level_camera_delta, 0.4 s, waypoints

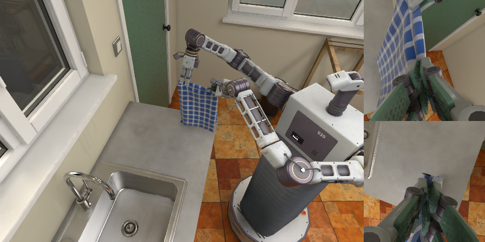R 22 831 1018, -20 95 -23, 24 28 93, 5. L 165 829 947, -35 65 67, 19 -65 73, 3. Camera 2090, 1 75 66, 100 -1 0

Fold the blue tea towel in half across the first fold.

R487497439504482500499 L494498469501481500499
